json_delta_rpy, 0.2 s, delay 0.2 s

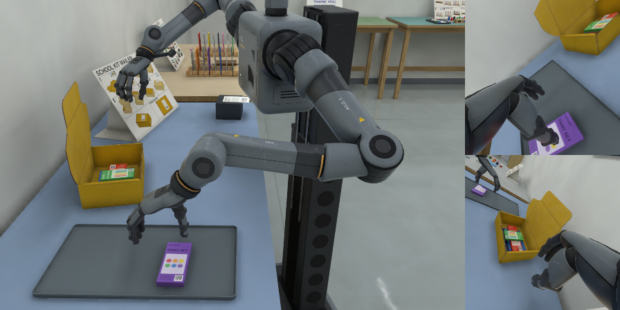R 465 -228 1055, 12 13 -98, 70 70 17, 40, tips 17 19 124, 26 75 125, 6 75 125, -15 75 121. L 415 375 929, 1 -4 -100, -97 24 -2, 82, tips 17 3 123, 28 -95 125, 6 -96 125, -17 -96 121. Base. Camera 408 1108 1470, -19 -88 -44, -98 21 0

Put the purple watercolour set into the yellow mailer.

{"left": {"position": {"x": -6.5, "y": 6.7, "z": -10.3}, "grip": 0.85}}
